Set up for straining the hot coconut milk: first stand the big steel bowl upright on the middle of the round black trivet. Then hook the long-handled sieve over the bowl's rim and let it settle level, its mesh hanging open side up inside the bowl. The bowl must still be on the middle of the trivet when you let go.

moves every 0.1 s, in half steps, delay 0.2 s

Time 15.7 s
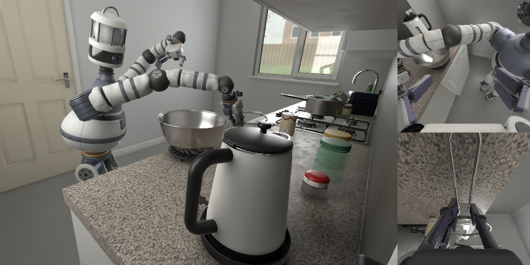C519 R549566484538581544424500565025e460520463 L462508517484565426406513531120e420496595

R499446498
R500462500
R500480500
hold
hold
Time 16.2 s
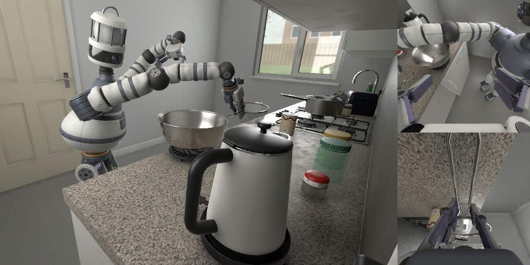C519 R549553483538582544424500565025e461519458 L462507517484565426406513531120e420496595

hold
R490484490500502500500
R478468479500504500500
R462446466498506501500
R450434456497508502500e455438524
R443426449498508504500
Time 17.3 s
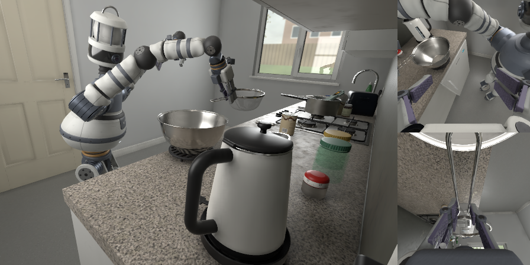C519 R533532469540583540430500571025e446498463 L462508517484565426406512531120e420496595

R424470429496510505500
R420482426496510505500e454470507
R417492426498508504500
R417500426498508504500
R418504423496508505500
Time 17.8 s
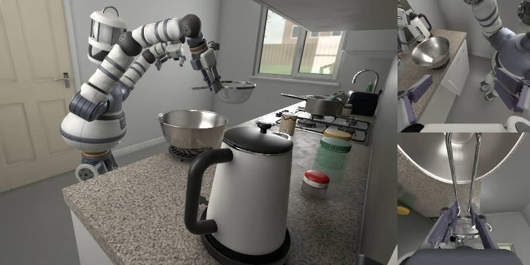C519 R514522451541584535436499577025e433487464 L462508517484565426406513531120e420496595

R419504425496508505500
R419510425496510505500e478490500
R421520428496510505500e492498506
R433536439e499502503
R447552452498504504500e504502499
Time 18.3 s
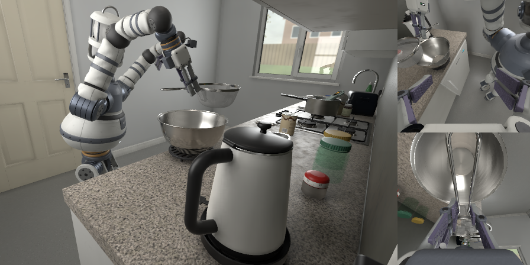C519 R492523432541586530442499581025e422481463 L462507517484565426406513531120e420496595

R463564465e519510506
R474568477e525514507
R485562486e522512504
R492546491
R497520495
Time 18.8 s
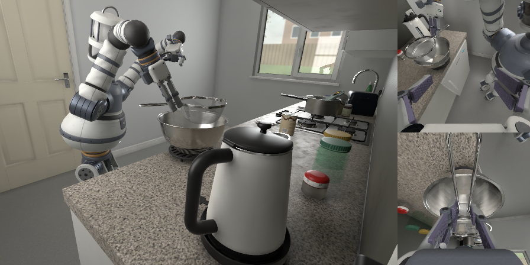C519 R479539420540587528445499583025e426483464 L462508517484565426406513531120e420497595

R497508499
R500500500
hold
hold
R501508504
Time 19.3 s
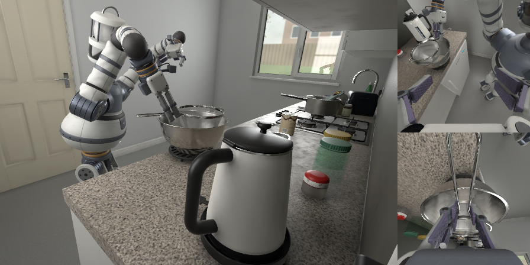C519 R479543419540588527445499583025e426484464 L462508517484565426406513531120e420496595

R503518508501500497500
R505520507
R502516503
R500512500
R498512501
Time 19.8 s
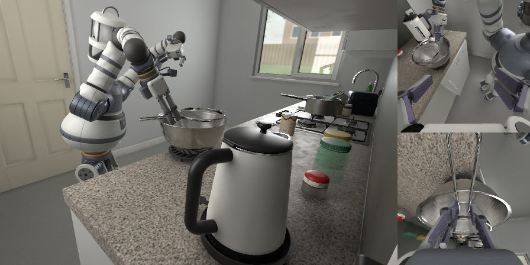C519 R479546420541587527445500583025e427484465 L462508517484565426406513531120e420496595

R500508500
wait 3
R500502500
R500504500500500500514
hold
hold
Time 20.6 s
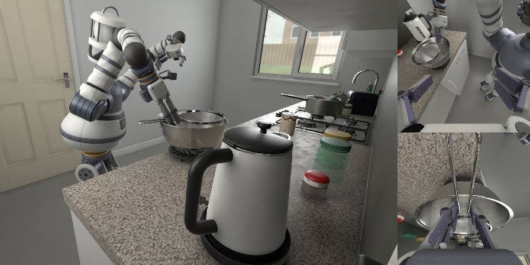C519 R479548420541587527445500583025e428484464 L462507517484565426406513531120e420496595

hold
hold
hold
R498496501
R495480496
R490458492
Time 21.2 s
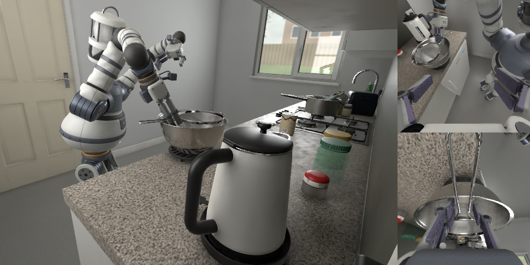C519 R479549420541587528445499583039e428484464 L462507517484565426406513531120e420496595

R485442489e488494501
R482436488e498500504
R478428486e492496496
R473418482e481486484
R468414478e477482477
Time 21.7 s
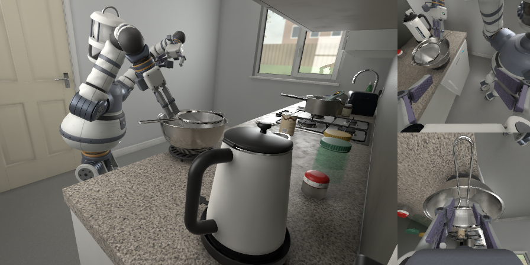C519 R476536418541587527445500583039e425483464 L462508517484565426406513531120e420496595

R468416478e480484475
R477438484e492492478
R486456490e500498486
R494476495
hold
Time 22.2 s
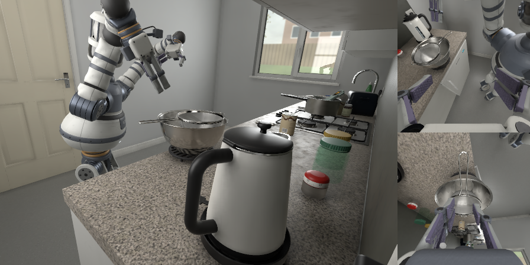C519 R469516413541587527445500583039e421480459 L462508517484565426406513531120e420496595

hold
R500502500
hold
hold
hold
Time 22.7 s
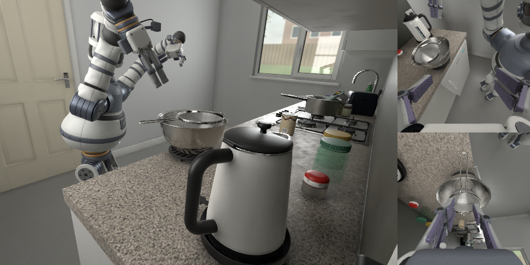C519 R468514413541587528445499583039e421480459 L462507517484565426406513531120e420496595

hold
hold
hold
hold
hold
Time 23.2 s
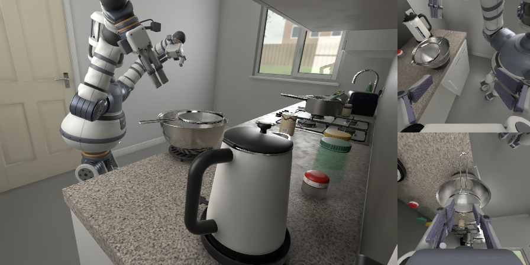C519 R468514413541587528445499583039e421480459 L462507517484565426406513531120e420496595

hold
hold
hold
hold
hold
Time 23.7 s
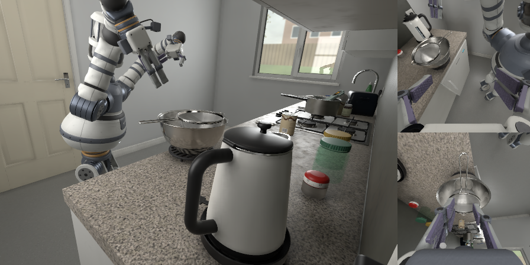C519 R468514413541587528445499583039e421480459 L462507517484565426406513531120e420496595

done
